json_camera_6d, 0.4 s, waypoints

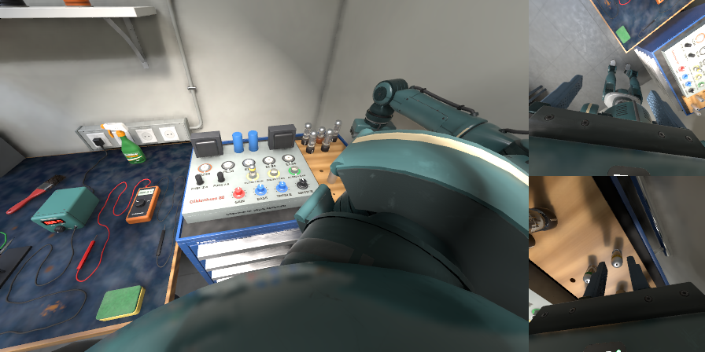R 336 -76 619, 0 72 70, 99 12 -12, 35. L -344 -40 -5, 0 71 70, 65 -53 54, 110. Base. Head -49 44. Camera 458, 0 -71 -70
{"right": {"position": [0.336, -0.076, 0.619], "rotation": [0.169, -0.687, 0.706, 0.986, 0.119, -0.120], "gripper": 0.035}, "left": {"position": [-0.344, -0.040, -0.005], "rotation": [-0.761, -0.455, 0.463, 0.649, -0.533, 0.543], "gripper": 0.110}, "base": [0.000, 0.000, 0.000], "head": [-0.863, 0.775]}

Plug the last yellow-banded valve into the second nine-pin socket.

{"right": {"position": [0.336, -0.057, 0.637], "rotation": [0.169, -0.688, 0.706, 0.986, 0.120, -0.119], "gripper": 0.035}, "left": {"position": [-0.343, -0.040, -0.005], "rotation": [-0.761, -0.455, 0.463, 0.649, -0.533, 0.543], "gripper": 0.110}, "base": [0.000, 0.000, 0.000], "head": [-0.860, 0.774]}
